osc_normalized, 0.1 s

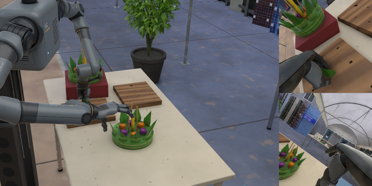R 417 -159 272, 37 35 -86, 76 42 50, 96, tips 17 -13 122, 29 106 123, 6 107 125, -18 107 121. L 193 329 64, 13 -32 -94, 36 -87 34, 26, tips 17 -25 124, 25 -68 125, 6 -68 124, -13 -40 67. Base. Camera 547 -1357 1038, -3 88 -47, 100 5 3

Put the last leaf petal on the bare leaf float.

[0.000, 0.000, 0.000, 0.000, 0.000, 0.000, -1.00, 0.000, 0.000, 0.000, 0.000, 0.000, 0.000, 0.000, 0.000, 0.000, 0.000, 0.000, 0.000, 0.000, 0.000, 0.000, 0.000, 0.000, 0.000, 0.63, 0.000, -0.013, 0.000, 0.000, 0.012, 0.000, 0.000, 0.012, 0.000, 0.000, 0.000, 0.000, 0.000, 0.000, 0.000]
